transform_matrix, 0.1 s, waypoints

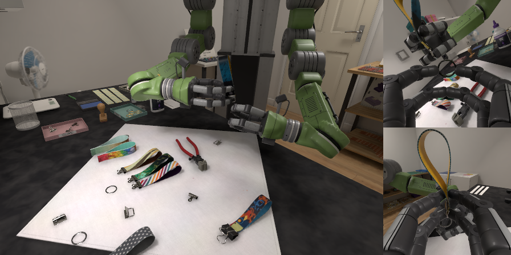R 520 -9 221, 0 100 0, 100 0 0, 0, tips 18 -7 148, 18 9 148, -18 4 147, -18 -4 147. L 524 2 160, -8 -99 11, -83 0 -56, 22, tips 19 18 131, 18 -20 131, -18 -6 130, -18 5 130. Base. Camera 1100 56 414, -86 -24 -46, -27 96 0
right matrix: 0.001 1.000 0.004 0.520 0.000 -0.004 1.000 -0.009 1.000 -0.001 0.000 0.221; gripper: 0.000; thumb: 0.018 -0.007 0.148; index: 0.018 0.009 0.148; middle: -0.018 0.004 0.147; ring: -0.018 -0.004 0.147
left matrix: -0.559 -0.826 -0.077 0.524 0.134 0.001 -0.991 0.002 0.818 -0.564 0.110 0.160; gripper: 0.022; thumb: 0.019 0.018 0.131; index: 0.018 -0.020 0.131; middle: -0.018 -0.006 0.130; ring: -0.018 0.005 0.130
base: 0.000 0.000 0.000

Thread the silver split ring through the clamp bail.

right matrix: 0.000 1.000 0.004 0.520 0.000 -0.004 1.000 -0.009 1.000 0.000 0.000 0.221; thumb: 0.018 0.002 0.144; index: 0.018 -0.004 0.143; middle: -0.018 -0.007 0.143; ring: -0.018 0.007 0.143
left matrix: -0.557 -0.827 -0.071 0.524 0.113 0.009 -0.994 0.002 0.823 -0.561 0.089 0.160; gripper: 0.007; thumb: 0.019 0.004 0.122; index: 0.020 0.002 0.119; middle: -0.018 0.012 0.117; ring: -0.018 -0.013 0.117
base: 0.000 0.000 0.001
